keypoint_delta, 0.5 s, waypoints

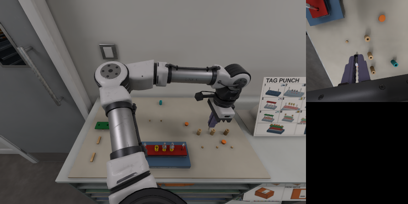R 250 427 339, 0 100 0, 0 0 100, 7. Base. Head 0 42. Camera 1455, 0 67 74, 100 0 0

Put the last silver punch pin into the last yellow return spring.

R319471444502500506502500493 B500500500 E500500
